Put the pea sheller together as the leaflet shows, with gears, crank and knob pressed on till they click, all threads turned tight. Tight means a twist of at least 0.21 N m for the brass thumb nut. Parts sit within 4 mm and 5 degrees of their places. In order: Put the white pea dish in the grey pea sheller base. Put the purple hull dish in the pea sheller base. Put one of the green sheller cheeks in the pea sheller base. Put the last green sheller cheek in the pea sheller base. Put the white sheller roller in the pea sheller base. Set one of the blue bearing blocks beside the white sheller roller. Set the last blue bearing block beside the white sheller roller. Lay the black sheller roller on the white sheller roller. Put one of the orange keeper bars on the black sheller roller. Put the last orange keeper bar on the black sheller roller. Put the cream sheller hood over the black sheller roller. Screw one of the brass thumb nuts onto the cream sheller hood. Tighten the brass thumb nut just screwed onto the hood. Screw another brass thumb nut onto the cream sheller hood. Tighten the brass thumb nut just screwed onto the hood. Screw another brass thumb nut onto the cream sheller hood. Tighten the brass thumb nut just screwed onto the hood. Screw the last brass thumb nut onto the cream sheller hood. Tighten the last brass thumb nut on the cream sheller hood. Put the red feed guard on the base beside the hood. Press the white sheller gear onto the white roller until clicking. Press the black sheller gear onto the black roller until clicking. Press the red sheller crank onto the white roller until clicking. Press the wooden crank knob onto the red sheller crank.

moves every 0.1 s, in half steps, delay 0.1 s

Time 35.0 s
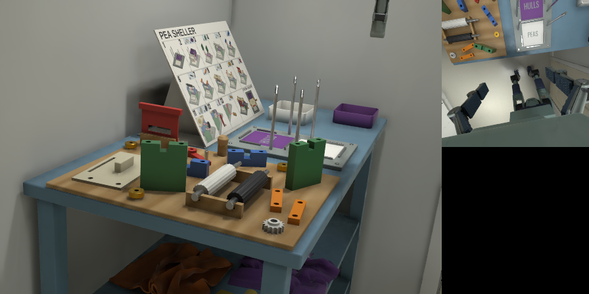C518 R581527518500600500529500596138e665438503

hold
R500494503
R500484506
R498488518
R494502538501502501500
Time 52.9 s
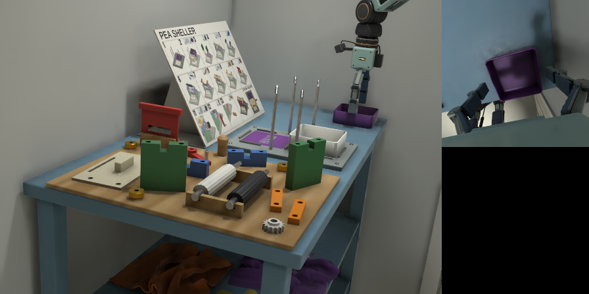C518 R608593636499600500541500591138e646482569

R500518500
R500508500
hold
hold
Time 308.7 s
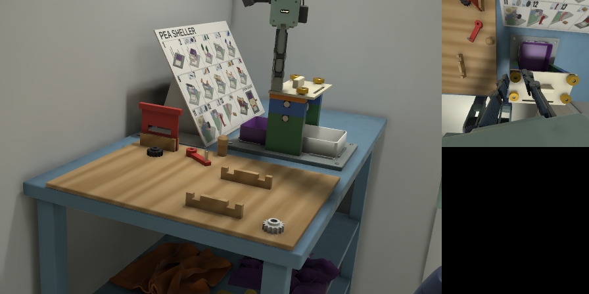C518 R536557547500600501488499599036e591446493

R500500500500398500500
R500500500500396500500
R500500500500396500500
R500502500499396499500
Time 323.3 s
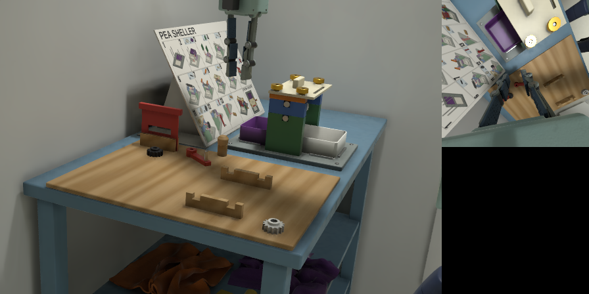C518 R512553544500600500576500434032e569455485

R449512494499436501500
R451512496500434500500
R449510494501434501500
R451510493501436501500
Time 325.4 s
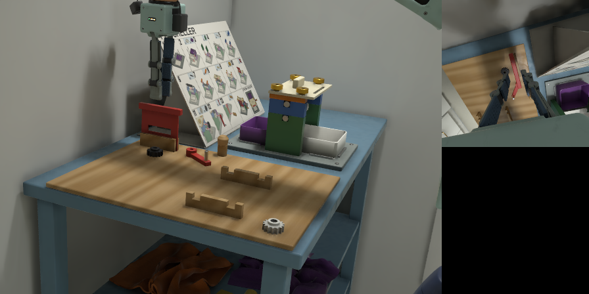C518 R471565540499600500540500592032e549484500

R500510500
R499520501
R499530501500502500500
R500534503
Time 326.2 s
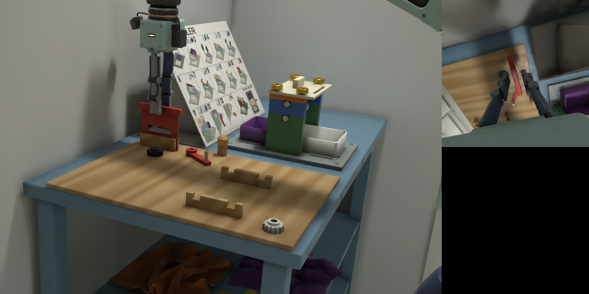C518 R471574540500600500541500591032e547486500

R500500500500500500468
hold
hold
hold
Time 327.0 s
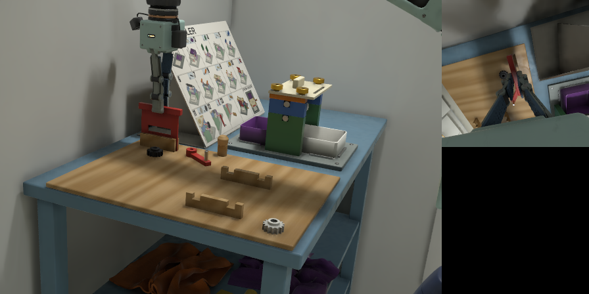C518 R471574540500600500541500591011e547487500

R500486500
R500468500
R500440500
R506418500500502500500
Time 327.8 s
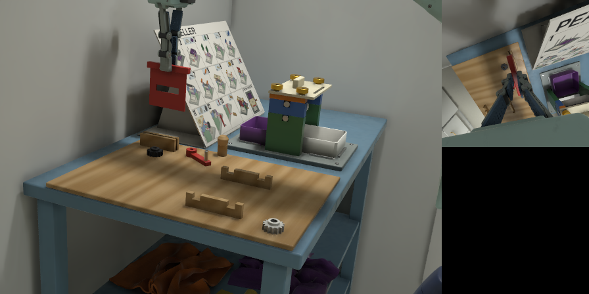C518 R476548541499600500550500587011e553477499

R594448518500546500500
R605462518500552500500
R607470517499554499500
R609472520499556499500
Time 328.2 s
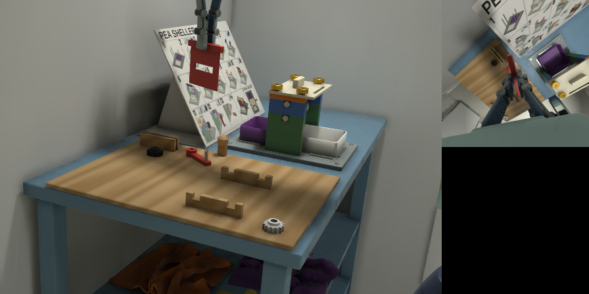C518 R500536545499600500580501559011e571457493

R609472520499554499500
R607474517499552499500
R607474517499554499500
R607472520499554499500
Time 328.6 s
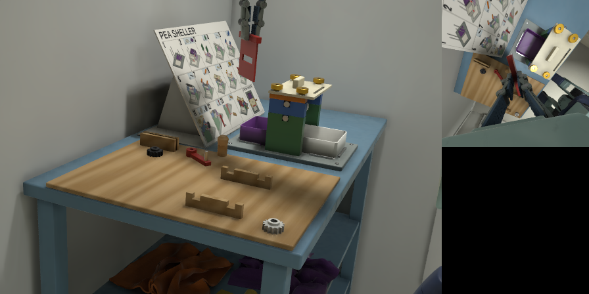C518 R524531549498600500598502522011e586447488

R609472520500554497500
R605474518500552497500
R604476517499550499500
R598482517499548499500
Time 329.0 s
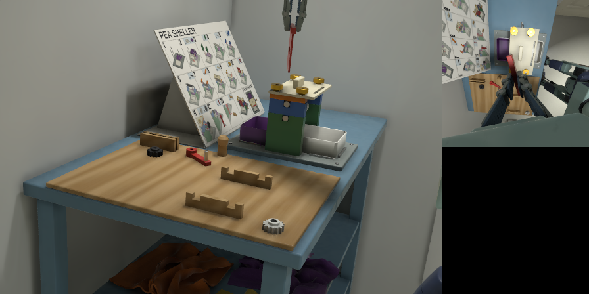C518 R548525553499600500598501481011e598441483

R580504514499540499500
R559528512499530499500
R534546507500518497500
R515548502501508499500
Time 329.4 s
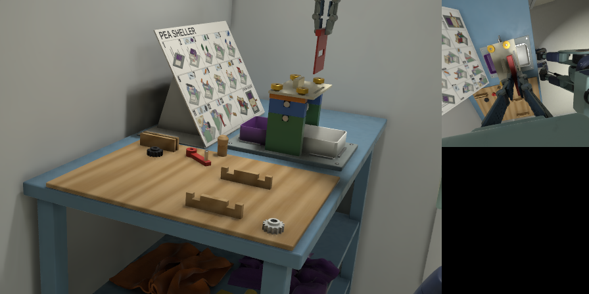C518 R561528556499600499591501460011e602440481

R506536500
R501518501
R500506500
hold
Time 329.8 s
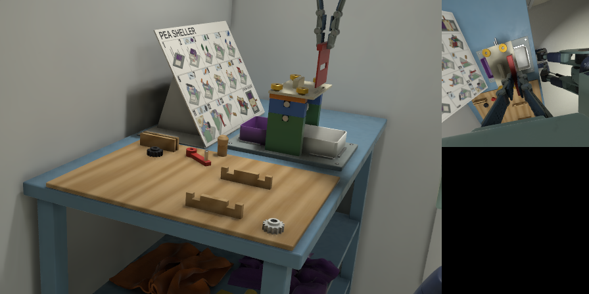C518 R562535556499600500591501458011e602440482

hold
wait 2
R499502501
R497506503499498501500
R497510503
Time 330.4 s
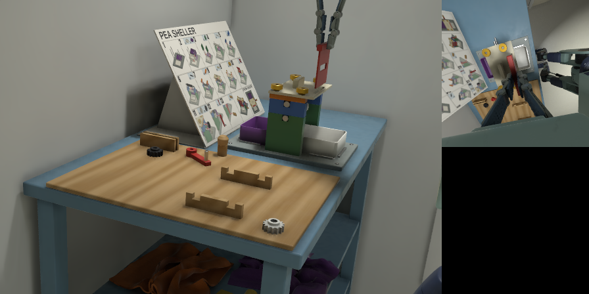C518 R562536556499600500591501458011e601441483

R499510501
R500508500
R500508500
R500510500
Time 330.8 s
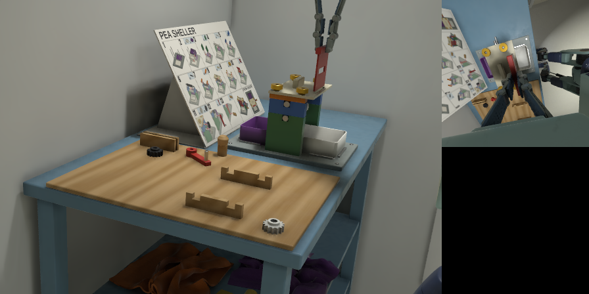C518 R562537556499600499591501459011e601441483

R500508497
R500506497
R500502500
hold
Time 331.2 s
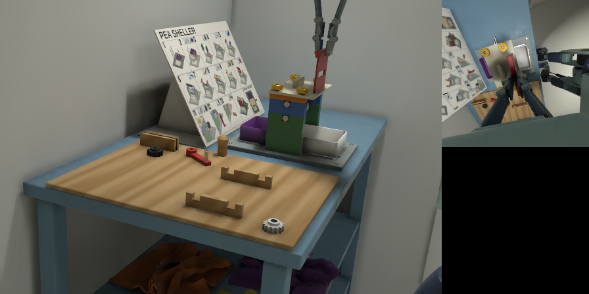C518 R562539556499600499591501459011e601441483

hold
hold
R500510500
R500524500
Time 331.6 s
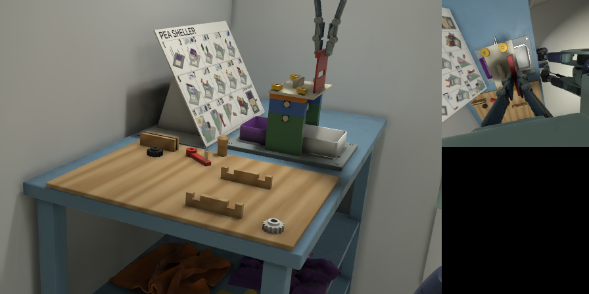C518 R562539556499600499591501459011e600441483

R500538500
R500548500
R499552499
R499552499
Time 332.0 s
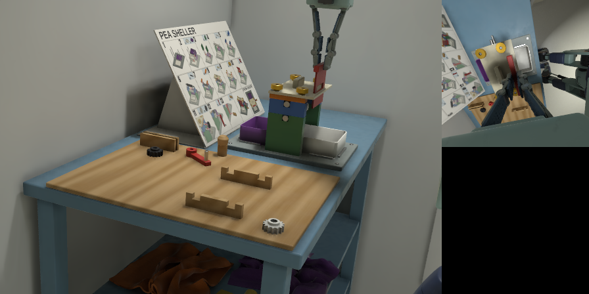C518 R562549556499600499591501459011e598442485

R500544500
R501536501
R500524500
R500512500
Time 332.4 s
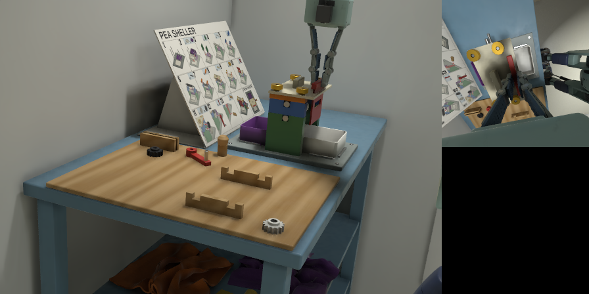C518 R561558556499600499591501459011e594444489

R500504500
hold
hold
hold
R500500500497498500521
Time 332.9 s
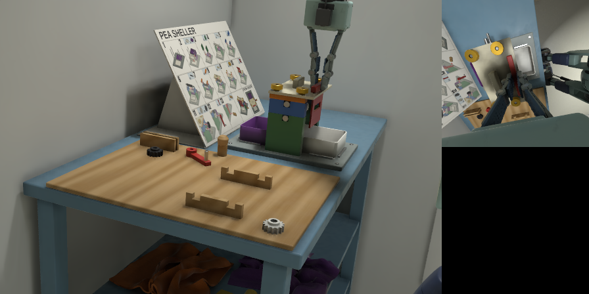C518 R561559556499600499591501459011e594444489

hold
R500500500500500500500
hold
hold
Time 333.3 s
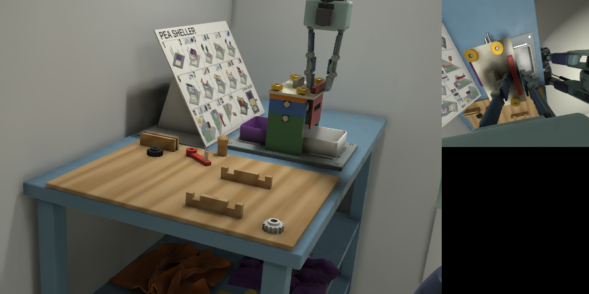C518 R561559556499600498591501459032e594444489

hold
R500494500
R500482500
R499464496500498500500
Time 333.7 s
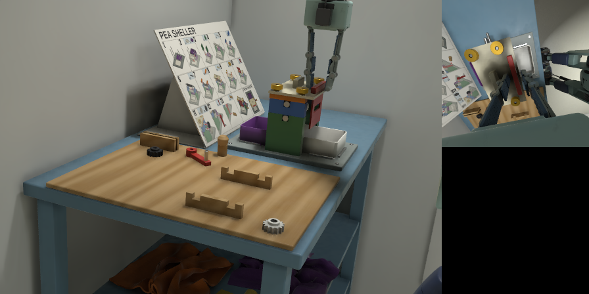C518 R561558556499600498591501459032e594444489

R495446486500494497500
R488448468499484496516
R480468448499474493500
R473492428499464490500
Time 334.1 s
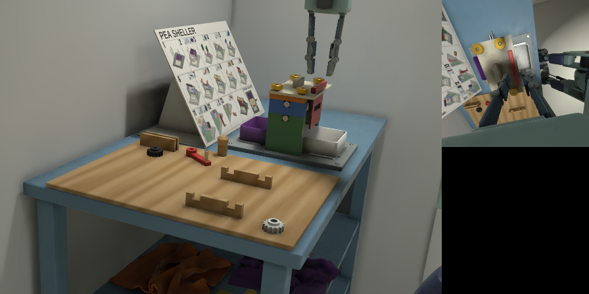C518 R560548551501600498594499467034e599441483

R468514410498456489500
R465526405495452488500
R466528402494450487500
R466528402492452488500
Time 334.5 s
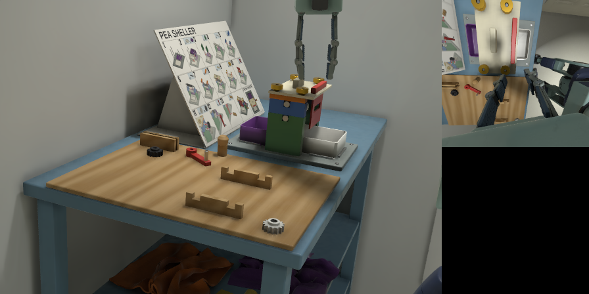C518 R553551532510599499600490500048e599440477

R464528403491452487500
R464528403491452487500
R463528402489452488500
R466528402488454489500
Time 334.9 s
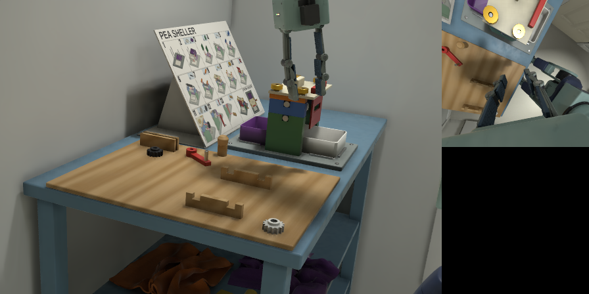C518 R545557510521598499591481537048e594441474

R467528403486454488500
R465528405484454488500
R463528402484454488500
R464528400482454489500
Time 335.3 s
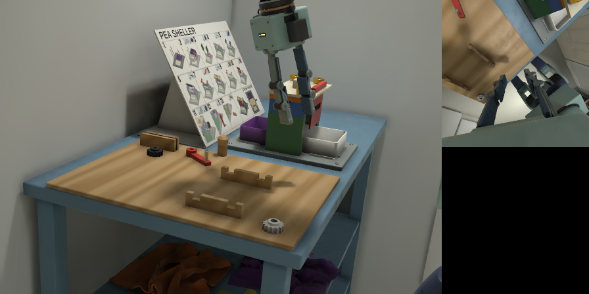C518 R539562492529596499573479565048e586444473

R466528402482456489500
R465528405482456489500
R466530402479456489500
R466530402478456488500
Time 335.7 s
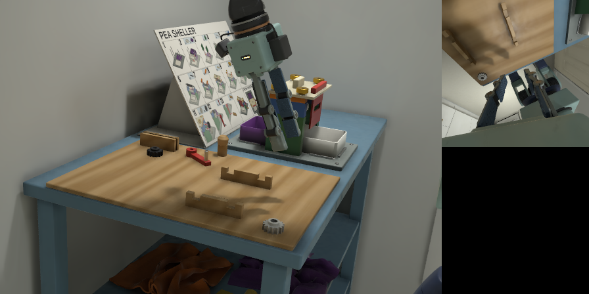C518 R531569467540592499540484590048e570452469

R465528405477458489500
R469530418479464492500
R478538434483470493500
R485544454488480495500
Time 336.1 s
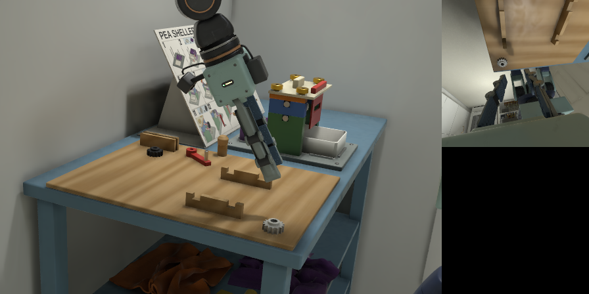C518 R524576448548588498510496599048e556463465

R491546475493490498500
R497536494497498500500
R500520500
R499508501
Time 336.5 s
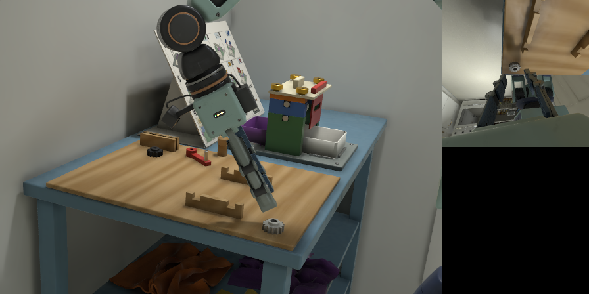C518 R522584443550586498503501600048e552468464

hold
R500500500
hold
hold
hold
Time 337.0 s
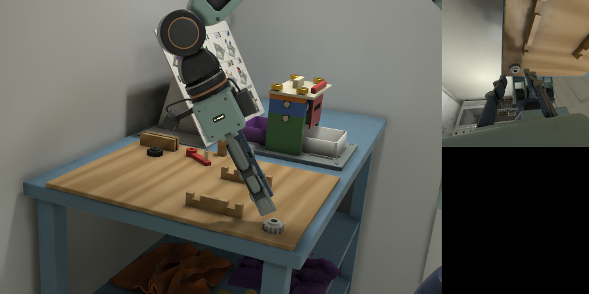C518 R522585443550587498503501600048e551468464

R506510500
R511522501
R517532501
R520534498
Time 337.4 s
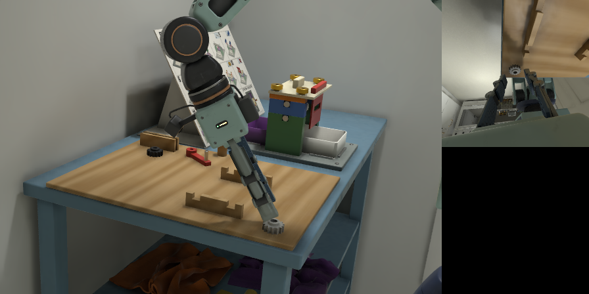C518 R524588443550587498503501600048e551469464

R517530498
R513520499
R506510500
hold
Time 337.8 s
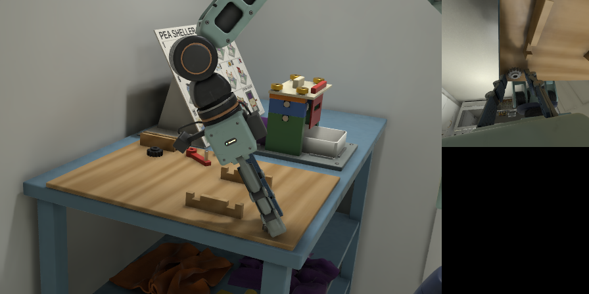C518 R527594443550587498503501600048e550470464

hold
R500500500501500501460
R500500500500500500460
R501500499500500500460
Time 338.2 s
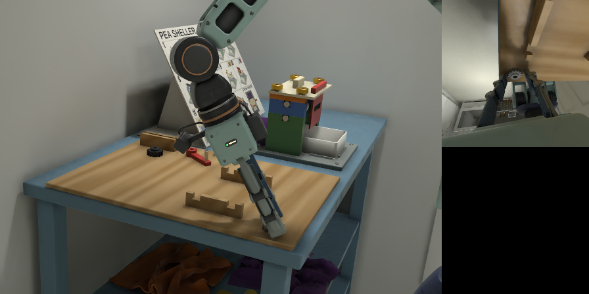C518 R527594443549587498503500600046e550470464

R500500500500500500460
hold
hold
hold
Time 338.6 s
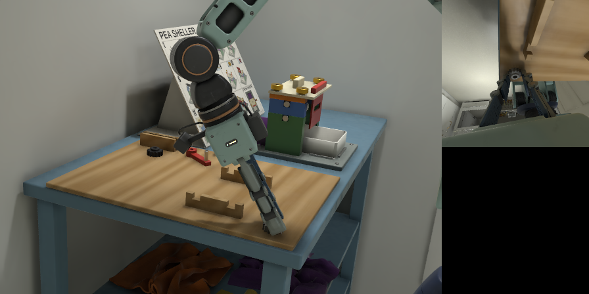C518 R527594443550587498503501600031e550470464

hold
R500494500
R500486500
R500478500
R500472500
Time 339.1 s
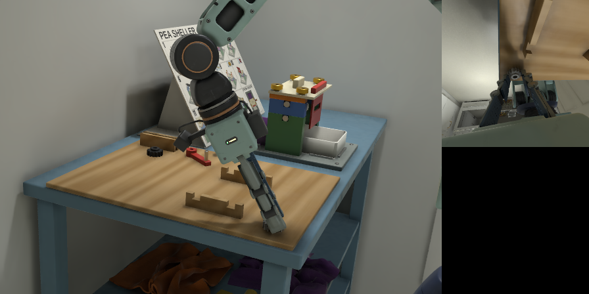C518 R527592443550587498503501600031e550469464

R500478500
R500486500
R500494500
hold
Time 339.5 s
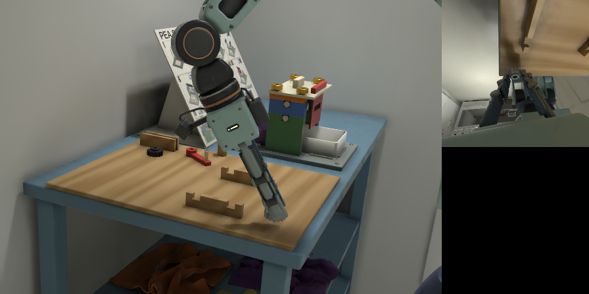C518 R527588443550587498503501600031e553467464

hold
B500499500
B500495500
B500489500
B500484500
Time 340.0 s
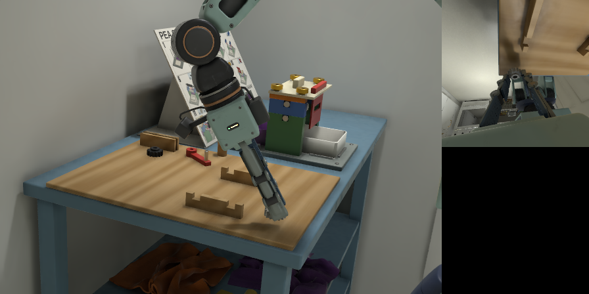C518 R528588444550587498503500600031e553467465

B500479500
B500474500
B501471500
B501468500
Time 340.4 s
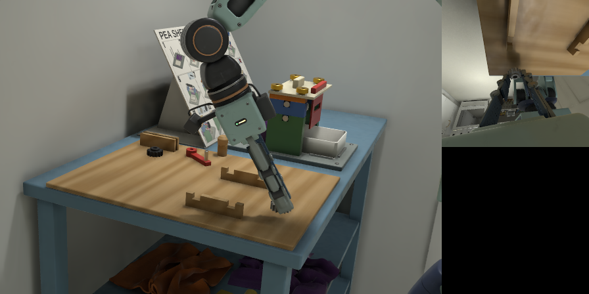C518 R531588452550587498503500600031e556467473

B500465500
B500464500
B500465500
B501465500
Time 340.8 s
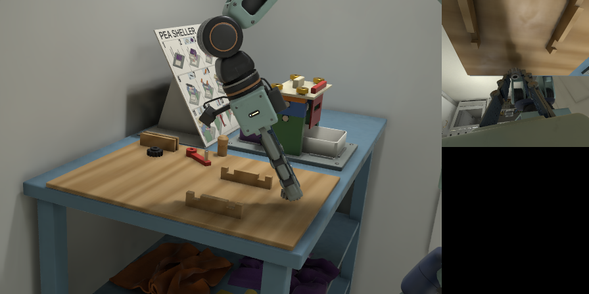C518 R538588467550587498503501600031e564467490

B501466500
B500469500
B500472500
B500475501
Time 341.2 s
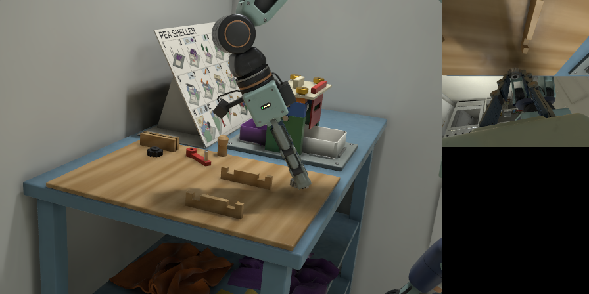C518 R543588479550587498503501600031e568467500

B500479501
B500485500
B500490499
B500495500
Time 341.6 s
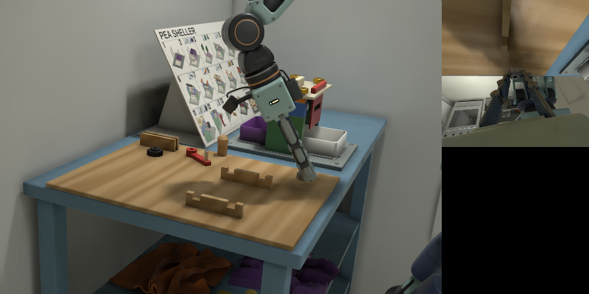C518 R547588488550587498503501600031e572467509

hold
hold
hold
hold
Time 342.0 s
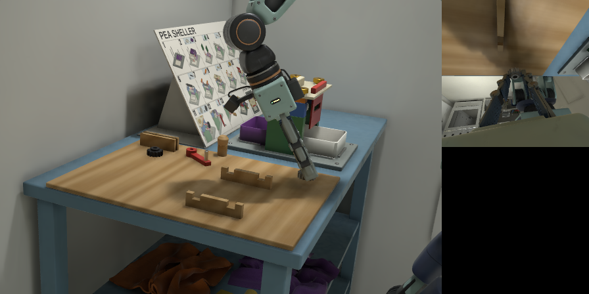C518 R547588489550587498503501600031e572467510

hold
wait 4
R500498500
R500486500
R500470500
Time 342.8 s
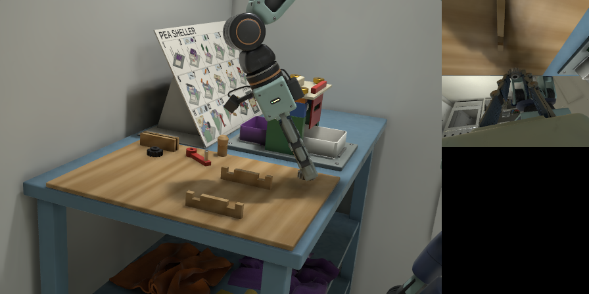C518 R547587489550587498503500600031e573467510

R500442500
R500418500
R500400503
R502394509496498501500
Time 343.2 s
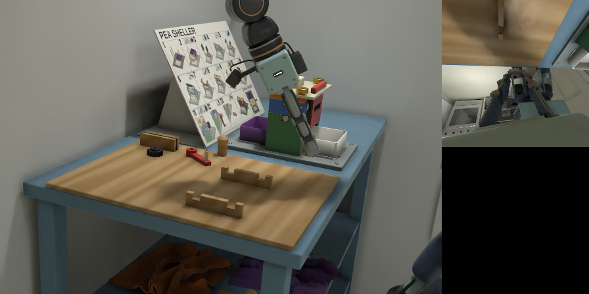C518 R547573489549587498503500600031e578461510

R504394526488494505500
R510404547482490510500
R515428573474486516500
R518452592468480524500
